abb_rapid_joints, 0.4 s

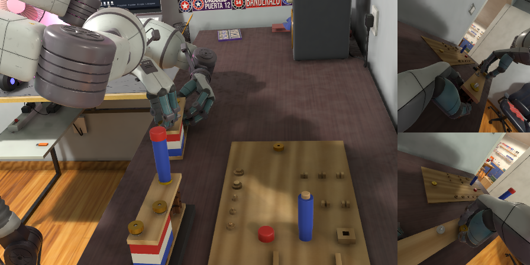R joints 81 17 -97 108 47 -115 145, 549 37 106, 0 0 -100, 56 -83 0, 14, tips 20 39 153, 34 72 154, 9 76 154. L joints 54 45 -67 66 142 -74 -34, 580 199 44, -69 -61 -38, -67 74 1, 38, tips 21 -28 153, 30 -85 154, 6 -88 154. Torso joints 548. Base. Camera 667 -1069 634, -2 89 -46, 100 -2 -10
T_ROB_R: MoveAbsJ [80.7,17.1,-97.2,107.6,46.7,-115.1,145.3], vmax, fine, tool0;
T_ROB_R: g_MoveTo 14.5;
T_ROB_R: Set_thumb [19.7,39.1,152.8];
T_ROB_R: Set_index [34.3,71.8,153.6];
T_ROB_R: Set_middle [8.9,76.1,154.2];
T_ROB_L: MoveAbsJ [54.1,44.9,-66.6,65.6,141.8,-73.9,-33.8], vmax, fine, tool0;
T_ROB_L: g_MoveTo 38.2;
T_ROB_L: Set_thumb [21.3,-27.9,153.0];
T_ROB_L: Set_index [29.5,-85.2,154.1];
T_ROB_L: Set_middle [6.4,-87.8,154.3];
Set_torso [548.1];
Set_base [0.0,0.0,0.0];

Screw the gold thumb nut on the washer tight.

T_ROB_R: MoveAbsJ [83.7,16.6,-100.7,107.5,49.8,-112.5,147.5], vmax, fine, tool0;
T_ROB_R: g_MoveTo 18.0;
T_ROB_R: Set_thumb [19.4,37.8,152.8];
T_ROB_R: Set_index [34.6,74.1,153.8];
T_ROB_R: Set_middle [8.9,77.9,154.3];
T_ROB_L: MoveAbsJ [54.0,44.8,-66.6,65.4,141.8,-73.9,-33.9], vmax, fine, tool0;
T_ROB_L: g_MoveTo 23.3;
T_ROB_L: Set_thumb [21.2,-38.1,151.2];
T_ROB_L: Set_index [29.4,-78.8,153.4];
T_ROB_L: Set_middle [6.5,-83.1,152.5];
Set_base [0.2,0.0,0.0];
